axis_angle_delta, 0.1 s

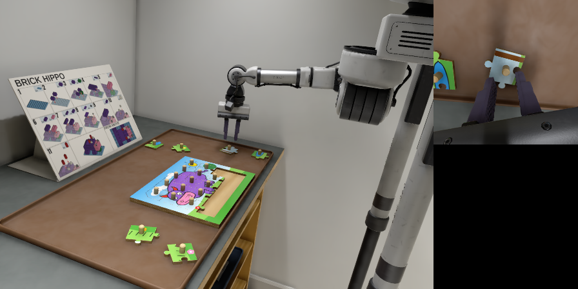R 638 -316 67, -1 -1 -100, 94 34 -1, 27. Base. Camera 273 839 482, 32 -88 -35, -92 -37 10

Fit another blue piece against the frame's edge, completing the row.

position: 0.0 0.0 -1.1; rotation: -0.61 0.02 -0.79 0.1
base: 0.0 0.0 0.0
